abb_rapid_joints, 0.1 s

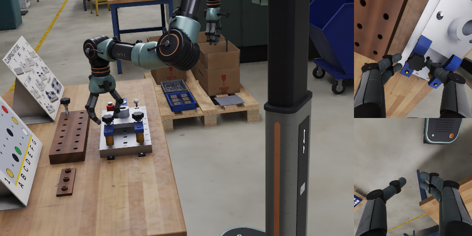R joints -8 40 116 40 -102 -78, 370 -369 164, 0 0 -100, -8 100 0, 28, tips 0 -23 145, 12 22 146, -12 22 146. L joints -10 35 103 34 -90 72, 372 399 83, 1 0 -100, -43 -90 -1, 49, tips 0 35 146, 12 -31 147, -12 -31 147. Torso joints 943. Base. Camera -705 1591 692, 51 -77 -37, -84 -53 -6
T_ROB_R: MoveAbsJ [-8.2,39.6,116.1,40.4,-102.1,-77.7], vmax, fine, tool0;
T_ROB_R: g_MoveTo 28.4;
T_ROB_R: Set_thumb [0.0,-23.1,145.1];
T_ROB_R: Set_index [11.5,22.3,146.5];
T_ROB_R: Set_middle [-11.5,22.5,146.4];
T_ROB_L: MoveAbsJ [-10.2,34.8,102.9,33.9,-89.8,71.6], vmax, fine, tool0;
T_ROB_L: g_MoveTo 48.7;
T_ROB_L: Set_thumb [0.0,35.1,145.8];
T_ROB_L: Set_index [11.5,-31.0,146.7];
T_ROB_L: Set_middle [-11.5,-30.6,146.6];
Set_torso [943.5];
Set_base [0.0,0.0,0.0];

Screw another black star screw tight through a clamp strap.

T_ROB_R: MoveAbsJ [-8.3,39.7,116.2,40.5,-102.0,-77.6], vmax, fine, tool0;
T_ROB_R: Set_thumb [0.0,-23.2,145.1];
T_ROB_R: Set_index [11.5,22.4,146.4];
T_ROB_R: Set_middle [-11.5,22.6,146.3];
T_ROB_L: MoveAbsJ [-10.2,34.8,103.0,34.0,-89.8,71.6], vmax, fine, tool0;
T_ROB_L: g_MoveTo 45.9;
T_ROB_L: Set_thumb [0.0,32.1,145.8];
T_ROB_L: Set_index [11.5,-31.0,146.6];
T_ROB_L: Set_middle [-11.5,-30.7,146.5];
